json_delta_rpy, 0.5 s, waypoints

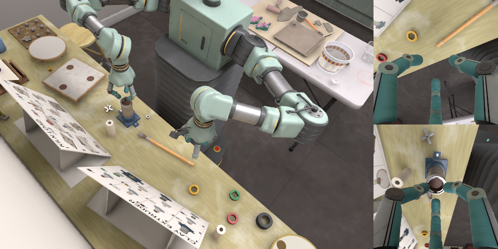R 418 -59 160, 0 0 -100, -90 43 0, 28, tips 0 -21 146, 20 12 147, -19 11 146. L 401 300 194, 0 0 -100, 8 -100 0, 52, tips 0 34 147, 29 -17 147, -30 -17 147. Base. Camera 807 523 989, -46 -32 -83, -68 73 10

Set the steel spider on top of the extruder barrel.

{"right": {"position": {"x": 21.6, "y": -67.0, "z": -25.5}, "rotation": {"roll": 0.0, "pitch": 0.1, "yaw": -4.9}, "grip": 0.17, "thumb": {"thumb_x": 0.0, "thumb_y": 1.1, "thumb_z": 0.0}, "index": {"index_x": -2.4, "index_y": -1.0, "index_z": 0.4}, "middle": {"middle_x": 1.4, "middle_y": -1.0, "middle_z": 0.5}}, "left": {"position": {"x": -0.1, "y": -0.3, "z": 0.1}, "thumb": {"thumb_x": 0.0, "thumb_y": -0.6, "thumb_z": 0.0}, "index": {"index_x": 0.1, "index_y": 0.0, "index_z": -0.1}, "middle": {"middle_x": -0.1, "middle_y": 0.0, "middle_z": -0.1}}}
